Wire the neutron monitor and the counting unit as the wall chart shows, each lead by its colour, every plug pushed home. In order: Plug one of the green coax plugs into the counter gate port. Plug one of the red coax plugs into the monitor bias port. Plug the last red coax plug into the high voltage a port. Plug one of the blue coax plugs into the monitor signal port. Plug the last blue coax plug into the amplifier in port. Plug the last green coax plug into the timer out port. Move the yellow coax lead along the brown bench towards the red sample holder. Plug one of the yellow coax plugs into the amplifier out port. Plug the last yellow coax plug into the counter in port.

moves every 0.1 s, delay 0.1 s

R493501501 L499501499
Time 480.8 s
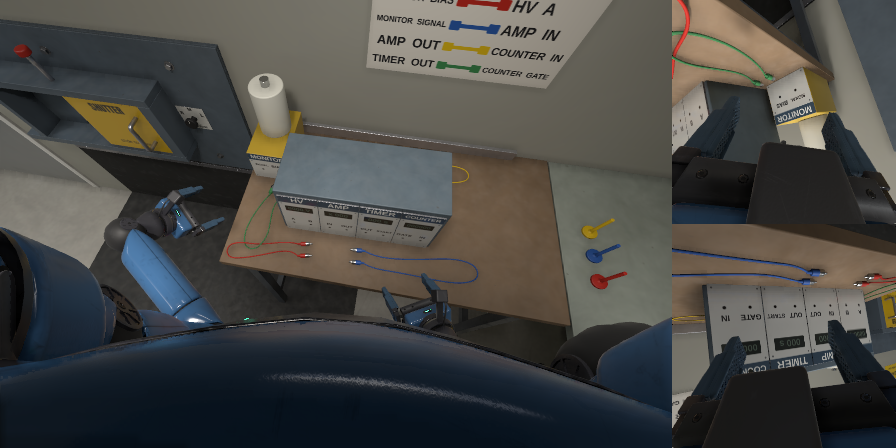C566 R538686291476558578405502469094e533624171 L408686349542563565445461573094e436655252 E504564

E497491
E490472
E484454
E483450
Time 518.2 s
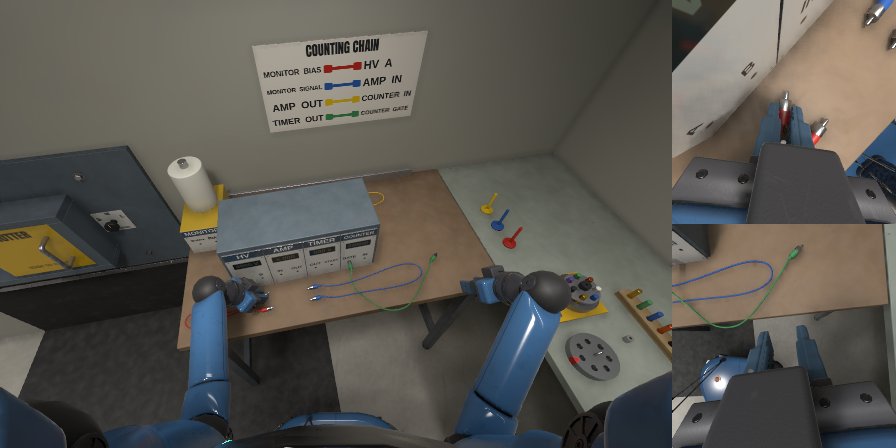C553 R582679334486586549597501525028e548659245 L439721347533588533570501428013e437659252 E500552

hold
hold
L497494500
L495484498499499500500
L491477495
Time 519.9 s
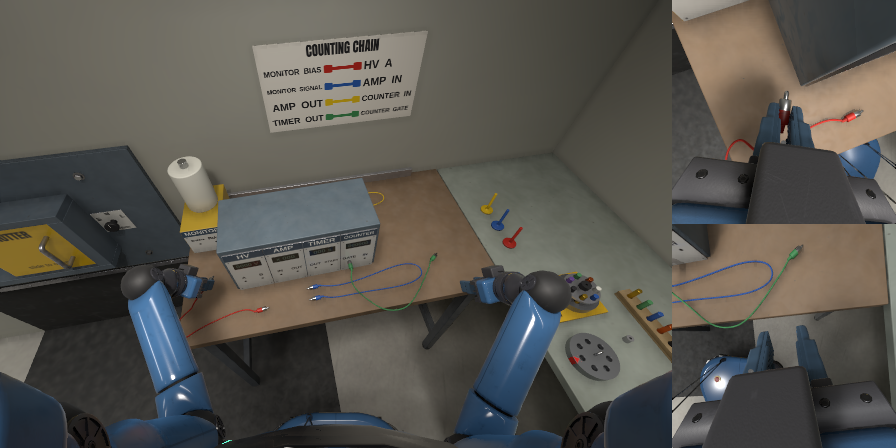C553 R582679334486586549597501525028e548659245 L403696348512589545596500474013e433659255 E500552

L484506520500483500500
L486508522500483500500
L489510526500484500500
L493514533500485500500
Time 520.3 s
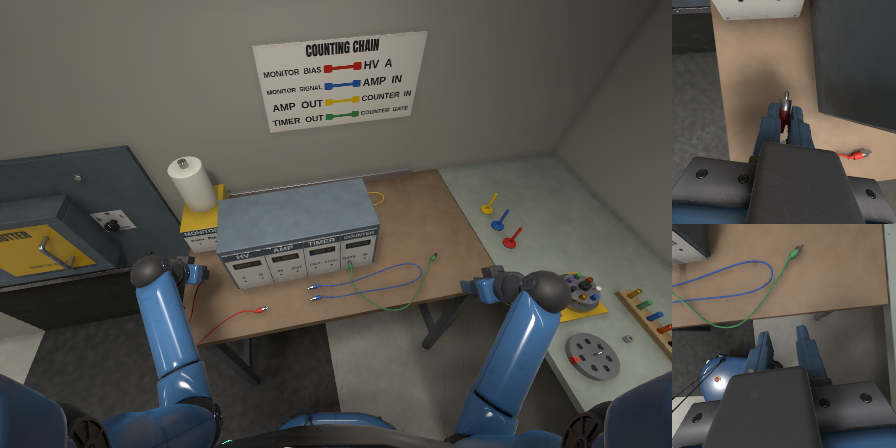C553 R582679334486586549597501525028e548659245 L397699358499589546600499502013e431657262 E500552

L497519539500487500500
L499519539500491500500
L499515535501494500500
L498511528501496500500
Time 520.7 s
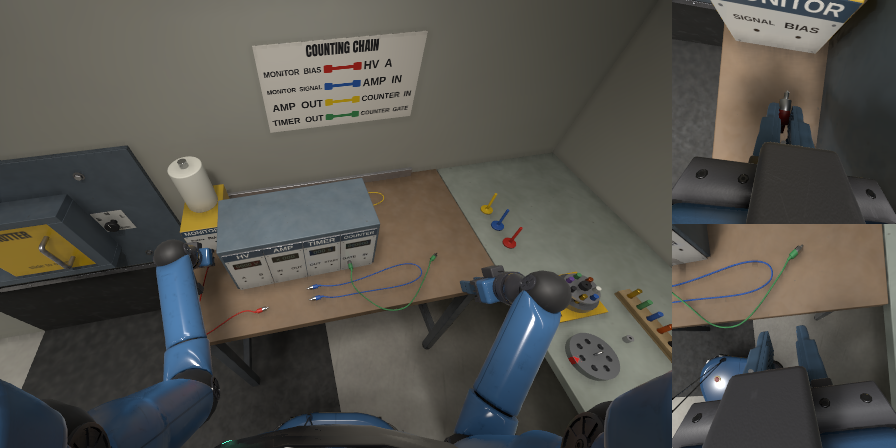C553 R582679334486586549597501525028e548659245 L397705372493589546599499517013e428654274 E500552

L497507521
L497504512
hold
hold
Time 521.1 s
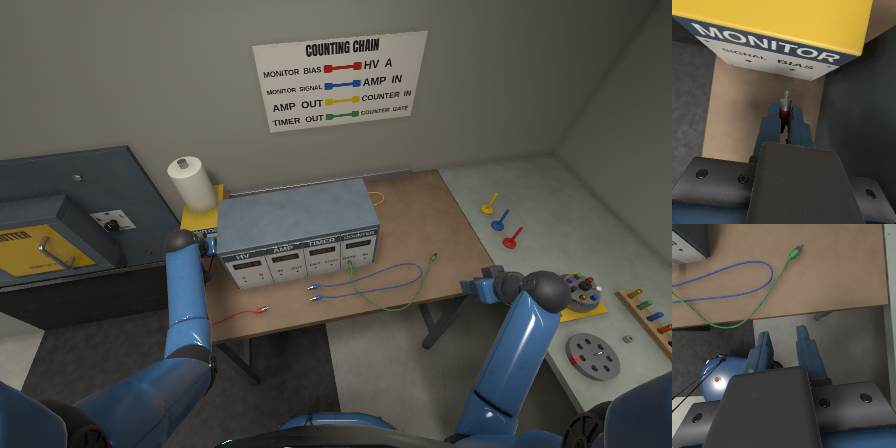C553 R582679334486586549597501525028e548659245 L396707380492588546598499519013e427651279 E500552

hold
hold
hold
hold
L498506507
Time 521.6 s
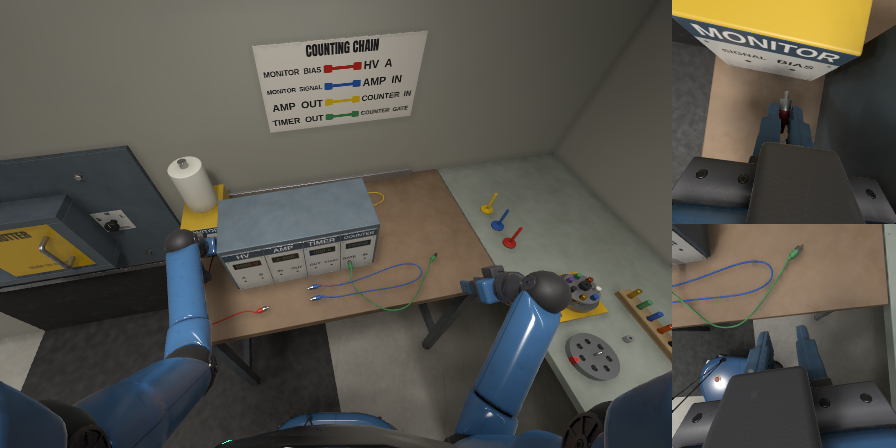C553 R582679334486586549597501525028e548659245 L396708380492588546598499519013e427652279 E500552

L498510512499500501500
L498511513
L498510511
L498506510
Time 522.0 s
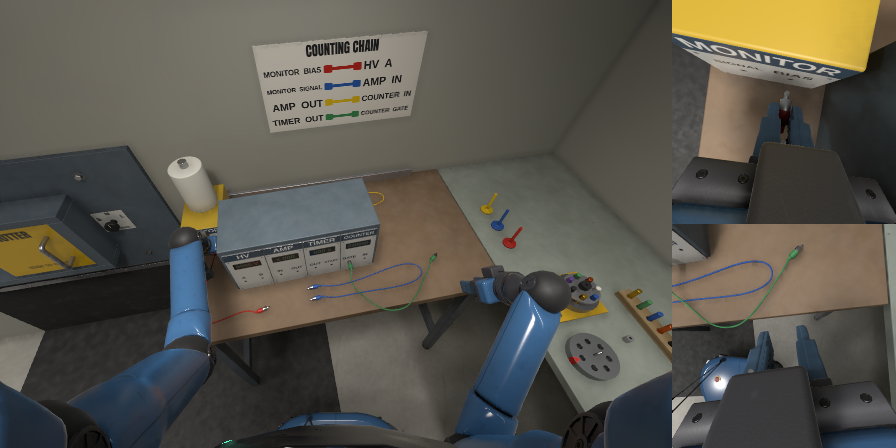C553 R582679334486586549597501525028e548659245 L396711384491589545598500519013e425649284 E500552

L498503508
L497502507
L497502506
L498503506
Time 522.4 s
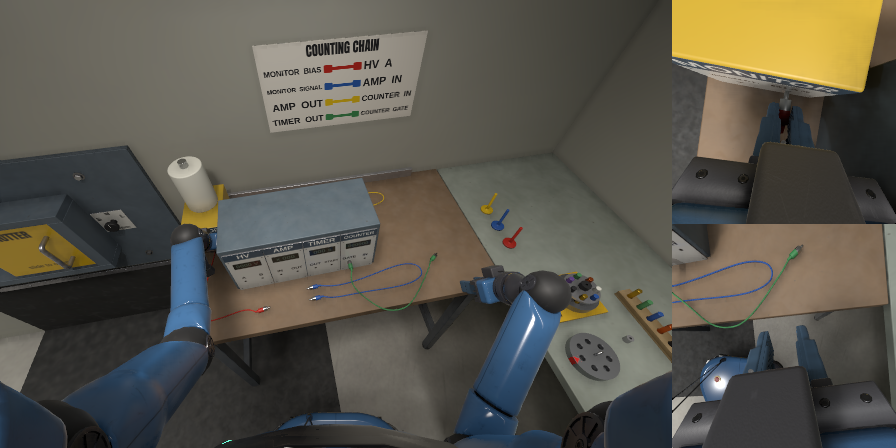C553 R582679334486586549597501525028e548659245 L395711387491589546598500519013e424647287 E500552

L498502507
L497502509
L497502510
L496503510
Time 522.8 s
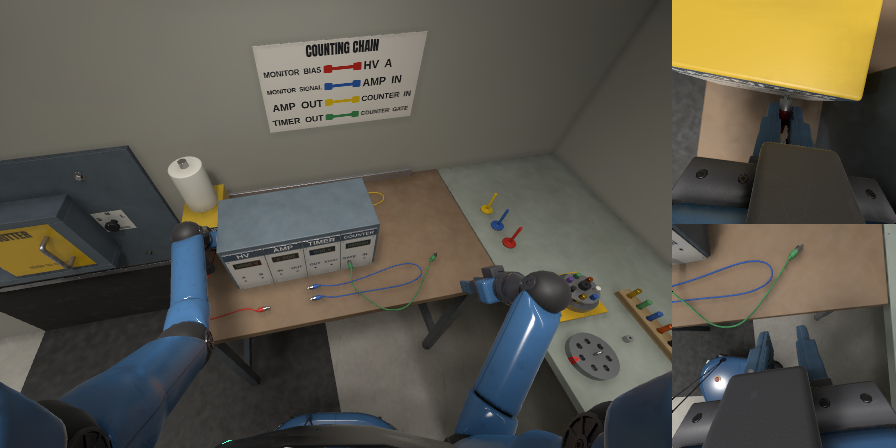C553 R582678335486586549597501525028e548660246 L395711388491589545598500519013e424646290 E500552

L496503511
L496503512
L496503512
hold
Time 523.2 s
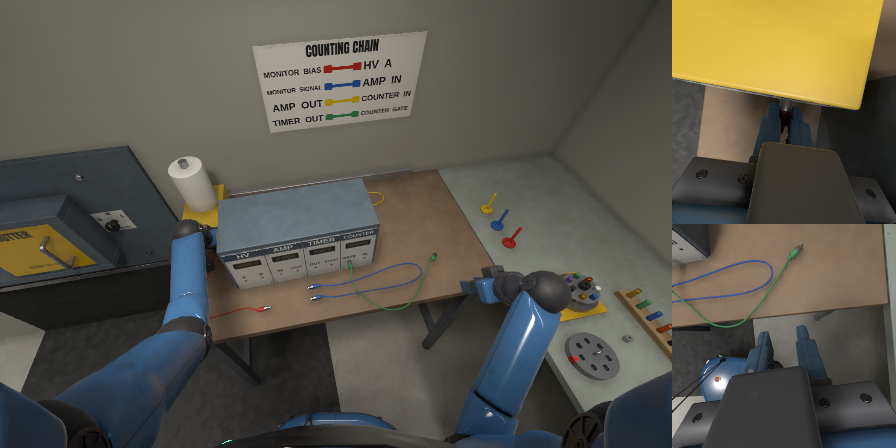C553 R582678335486586550597501525028e548660246 L395711390491589544598500519013e423645292 E500552

hold
hold
hold
hold
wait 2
